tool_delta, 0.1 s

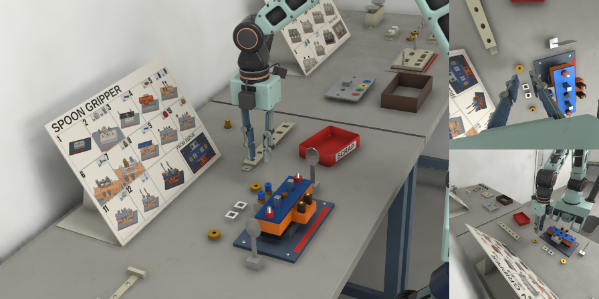R 23 702 1252, 0 100 0, 87 0 -49, 30. Base. Camera 814, -4 48 87, 100 8 0

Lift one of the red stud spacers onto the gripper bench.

R491539473499500500500 B500500500
